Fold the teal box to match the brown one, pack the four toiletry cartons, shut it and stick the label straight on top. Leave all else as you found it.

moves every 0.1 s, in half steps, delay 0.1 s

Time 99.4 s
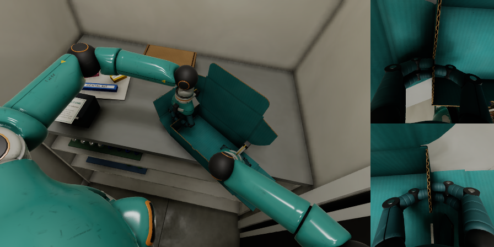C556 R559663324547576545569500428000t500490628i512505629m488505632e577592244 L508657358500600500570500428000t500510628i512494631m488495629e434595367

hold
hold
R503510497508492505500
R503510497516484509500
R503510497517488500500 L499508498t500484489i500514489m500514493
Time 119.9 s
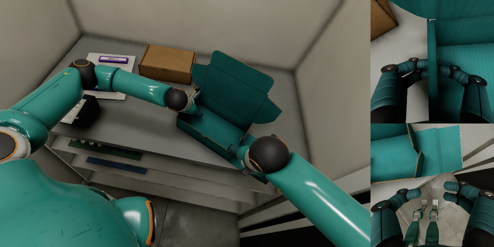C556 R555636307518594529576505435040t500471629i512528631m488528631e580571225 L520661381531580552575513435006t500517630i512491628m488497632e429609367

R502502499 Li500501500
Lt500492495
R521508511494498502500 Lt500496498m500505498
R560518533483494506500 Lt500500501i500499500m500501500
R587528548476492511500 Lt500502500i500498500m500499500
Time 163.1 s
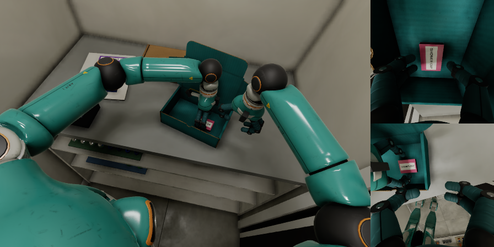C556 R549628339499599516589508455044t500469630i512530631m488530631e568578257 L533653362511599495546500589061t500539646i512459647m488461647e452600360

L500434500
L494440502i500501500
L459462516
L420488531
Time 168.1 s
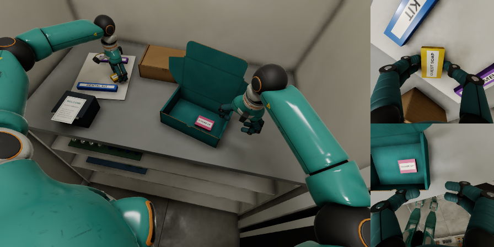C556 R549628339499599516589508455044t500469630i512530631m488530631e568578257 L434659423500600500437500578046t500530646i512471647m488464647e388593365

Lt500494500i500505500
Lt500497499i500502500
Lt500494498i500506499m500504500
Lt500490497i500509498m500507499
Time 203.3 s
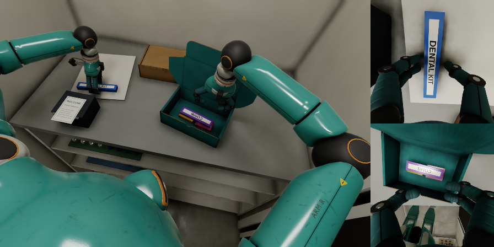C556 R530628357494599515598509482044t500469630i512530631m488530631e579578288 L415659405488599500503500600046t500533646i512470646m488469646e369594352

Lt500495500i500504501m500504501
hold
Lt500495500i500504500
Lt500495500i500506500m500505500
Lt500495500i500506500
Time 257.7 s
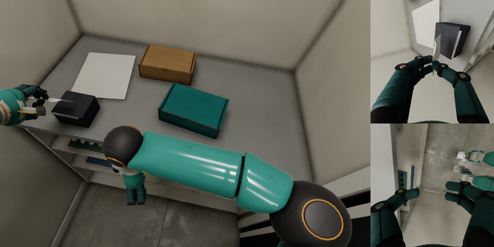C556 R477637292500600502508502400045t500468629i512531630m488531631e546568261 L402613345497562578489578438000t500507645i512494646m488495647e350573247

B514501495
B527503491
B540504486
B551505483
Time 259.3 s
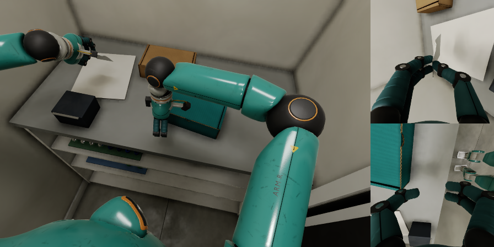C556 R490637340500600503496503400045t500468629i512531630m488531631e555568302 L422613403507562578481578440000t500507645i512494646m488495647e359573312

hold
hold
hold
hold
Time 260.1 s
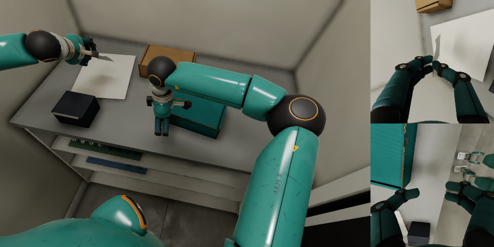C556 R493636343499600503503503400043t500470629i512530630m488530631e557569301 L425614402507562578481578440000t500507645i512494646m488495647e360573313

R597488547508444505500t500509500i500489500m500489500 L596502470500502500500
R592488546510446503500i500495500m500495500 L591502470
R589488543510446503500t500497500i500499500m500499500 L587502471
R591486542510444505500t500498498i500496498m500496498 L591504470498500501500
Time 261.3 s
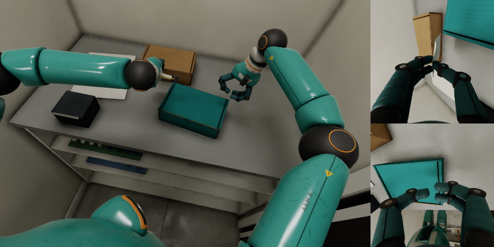C556 R549629371477597508590524465007t500487627i512512629m488511629e574578293 L488615382508563577479577440000t500507645i512494646m488495647e408574328

L589504470500502500500
R500500500501500497500 L591502470
L589504470
L572518477499502498500
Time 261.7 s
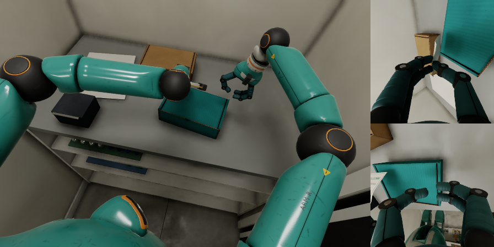C556 R550628372477597508591524467013t500484629i512515631m488515630e573578293 L508616375508563577478577440000t500507645i512494646m488495647e428575325

L552532485
L531528490
L515516494
L506506498
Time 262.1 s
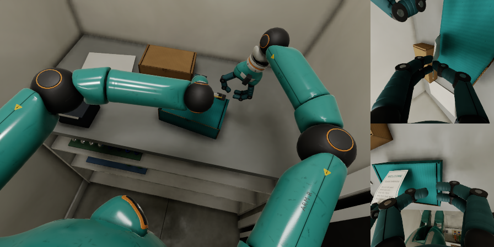C556 R550628372477597508591524467013t500484629i512515631m488515630e573578293 L520621371509563577479577439000t500507645i512494646m488495647e440578321

hold
hold
R465508515 L496518501
R432518528 L493536498503500501500
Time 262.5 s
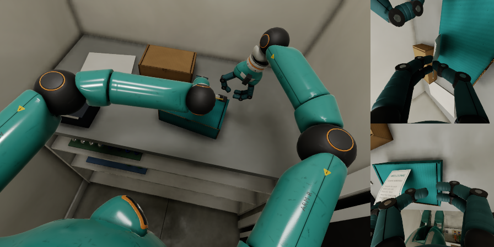C556 R550628372477597508591524467013t500484629i512515631m488515630e573578293 L521622371510563577479577440000t500507645i512494646m488495647e441578321

R418520533 L491544493506500498500
R418518533 L492540486507500497500
R420518532 L493538481507500497500
R423522529 L491536478507500497500i500511494m500511495
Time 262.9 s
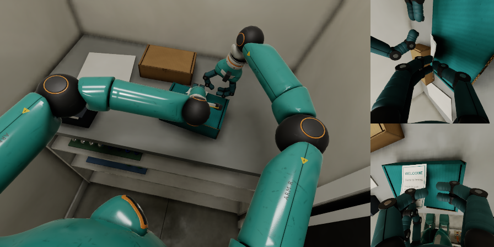C556 R533632379478597508591524467013t500484629i512515631m488515630e563580301 L520630370510560579479579442000t500507645i512494646m488495647e440583322

R438538524 L491536476507500497500
R456552519 L491532478506500498500
R478544510 L497520486504500499500
R494528502
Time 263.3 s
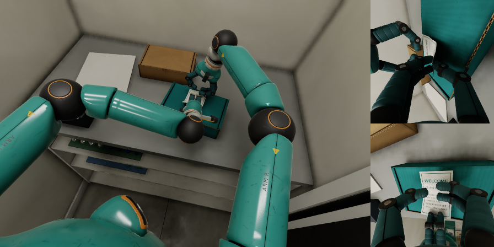C556 R520640384478597508591524467013t500484629i512515631m488515630e551585306 L518638365511556582481582447000t500507645i512495646m488496647e439587323

R500520500
R502518499 L500500500
R500516500
R500512500
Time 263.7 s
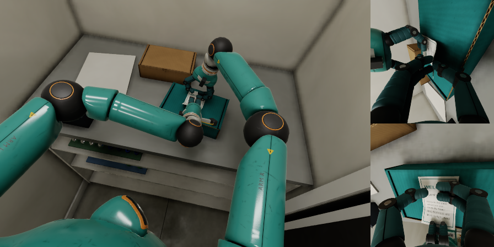C556 R519646384477597508591524467013t500484629i512515631m488515630e551588307 L518639364511555583481583447000t500507645i512495646m488496647e439587323

R500510500
R500512500
R500512500
hold
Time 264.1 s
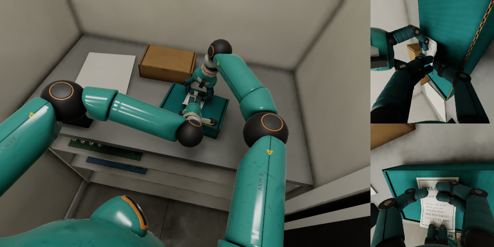C556 R519647384478597508591524467013t500484629i512514630m488514630e551588307 L518639364511555583481583447000t500508645i512495646m488495647e439587323

R500512500i500502501m500501501
hold
hold
Ri500502502m500502502
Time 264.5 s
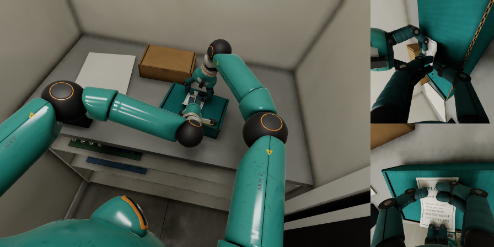C556 R519647384478597508592523467013t500484630i512514630m488514630e551588307 L518639364511555583481583447000t500508645i512495646m488495647e439587323

Ri500503502
L499496503
Ri500503502
hold
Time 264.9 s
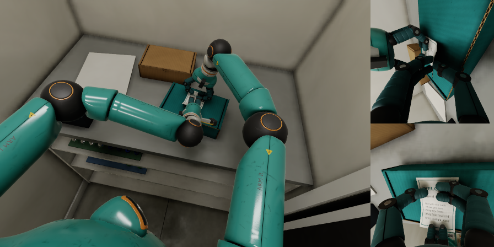C556 R519647384478597508592523467013t500484630i512514630m488514630e551588307 L518639364511555583481583447000t500508645i512495646m488495647e439587323

Ri500503503
Rm500502503
R500514500
R498520501i500504503
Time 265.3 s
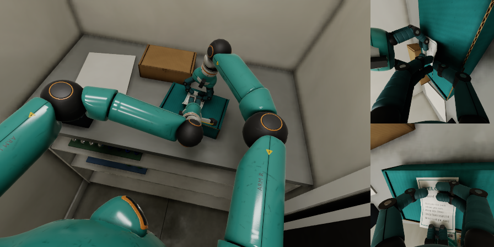C556 R519647384478597508591523467013t500484630i512514630m488514630e551588307 L518639364511555583481583447000t500508645i512495646m488495647e439587323

R498524501m500503503
R496528501
R496530501
L501500502
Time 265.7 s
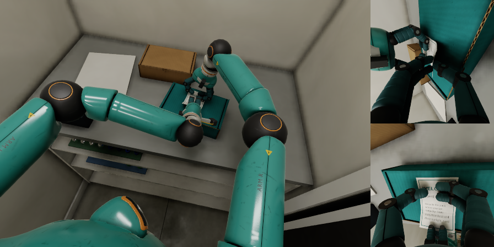C556 R519647384479597509591523467013t500484630i512514630m488514630e550588307 L518638364511555583481583448000t500508645i512495646m488495647e439587323

R496530501i500505503m500504503
Rm500504504
Ri500506504
Rm500505504 Lt500491496i500509496m500512494
hold
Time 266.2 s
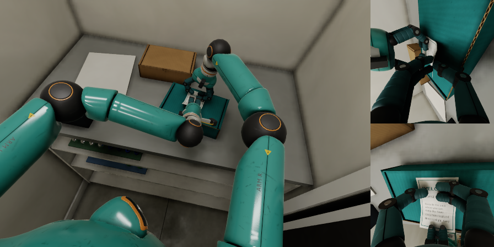C556 R519647384479597508592522467013t500484630i512514630m488514630e550588307 L518639364511555583481583447000t500508645i512495646m488496647e439587323

R496530501m500505505 Lt500495498i500505498m500506497
L501496504t500499500i500500499m500500501
L502496506t500501500i500498500m500498500
Ri500506505 L502496506t500503500i500497500m500497500
L500496506t500504499i500496500m500496499
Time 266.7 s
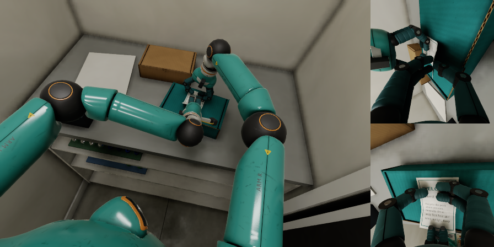C556 R519647384479597508592522467013t500484630i512514630m488515630e550588307 L518638364511555583481583447000t500509646i512494646m488494647e439587323

L500496506t500507499i500493500m500491499
Rm500505506 L500496506t500507500i500493501m500492500
L501498504t500506500
Ri500507505
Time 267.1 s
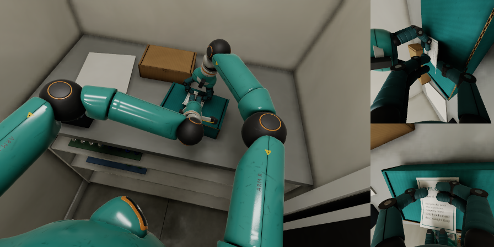C556 R519647384479597508592522467013t500484630i512514630m488515630e550588307 L518637365511555583481583447013t500518646i512487646m488487646e439586323

L500502500
Lt500500499i500499500
Rm500506506 L498500501t500499499
Ri500507505 L497500499t500498499
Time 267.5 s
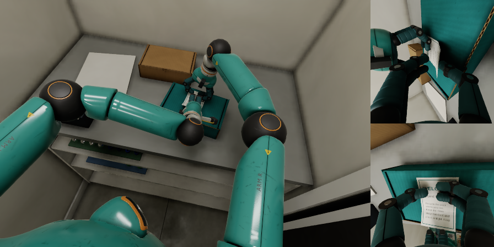C556 R519647384479597508592523467013t500484630i512514630m488515630e550588307 L518637364511555583481583448018t500521646i512486647m488485647e439586323

L499500498t500497499
L499500498t500496499
L499500496t500496499
Ri500507505 L499500496t500496499
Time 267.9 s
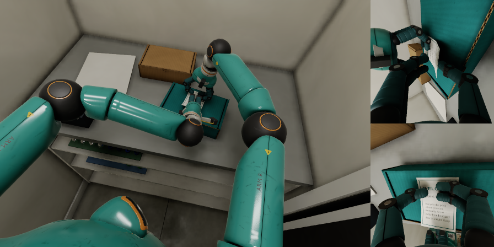C556 R519647384479597508592523467013t500484630i512515630m488515630e550588307 L518637364511555583481583448017t500519646i512485646m488485647e439586323

L499500496
Lt500497499
Lt500497499
Lt500499500
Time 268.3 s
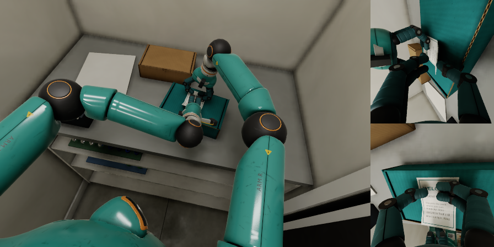C556 R519647384479597509592523467014t500484630i512515631m488515631e550588307 L517637363512555583481583448014t500516645i512485646m488485647e439586323

Ri500507505 L500502504
R496534501
L501502502
Rm500506505 L500504500
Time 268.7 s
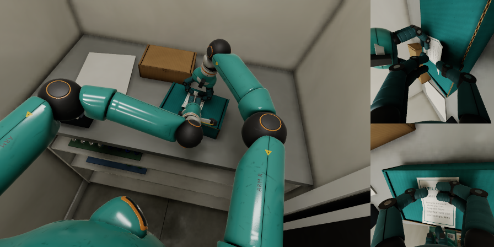C556 R519647384479597509592523467014t500484630i512515631m488515631e550588307 L517637363511555583481583448013t500516645i512485646m488485647e439586323

L499504498
L497502499
L496502495
L493502488
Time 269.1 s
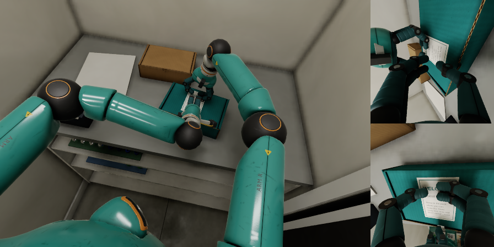C556 R519647384479597509592523467014t500484630i512515631m488515631e550588307 L517637361511555583481583448013t500516645i512485646m488485647e438586323

L494502483
L493502481
L495502487
L499502496
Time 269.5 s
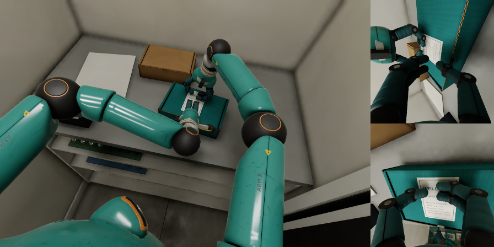C556 R519647384479597509592523467014t500484630i512515631m488515631e550588307 L515637357512555583481583448013t500516645i512485646m488485647e438585323

Ri500507505
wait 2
L500502504
R497530499 L498500501
R497512493497498503500 L485482478
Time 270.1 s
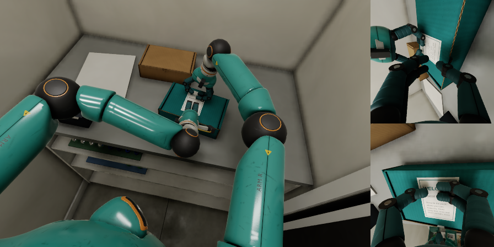C556 R519647384479597509592523467014t500484630i512515631m488515631e550588307 L515637356511555583481583448013t500516645i512485646m488485647e438585323

R496494484 L468464456e479480508
R489490466i500507504 L449454466e459474511
R484496453i500504502m500503501 L434456489e441470514
R489508466i500499499m500497497 L424456503e428466514
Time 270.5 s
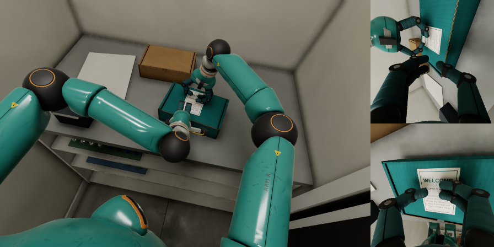C556 R516644378478597508592523468020t500484630i512521635m488520635e558586304 L504627349512554583481583448013t500516645i512485646m488485647e428579326

R498526488i500495496m500495495 L426466509e430474512
R500528500i500494496 L454482509
R500530500i500496498 L487496505
R500526500i500498500
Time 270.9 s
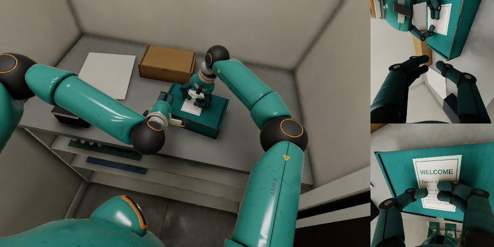C556 R516647376478597508592523467014t500484630i512516630m488515630e560587303 L494621351512555583481583448013t500516645i512485646m488485647e418575327

R497522499
R493504494i500499501
R490488485m500501501
R485480467
